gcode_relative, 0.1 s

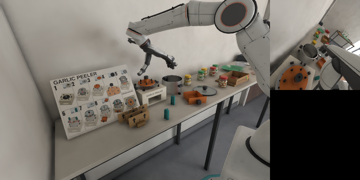R 657 -91 194, 0 0 -100, -34 -94 0, 136, tips 21 -50 153, 30 181 150, 6 182 150, -19 175 150, -45 172 125. Base. Camera 172 574 463, 65 -63 -42, -72 -69 -8

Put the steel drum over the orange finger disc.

M100 (thumb) -0.3 -0.8 -1.0
M100 (ring) 0.1 4.5 -2.8
M100 (little) -1.2 3.4 -4.2
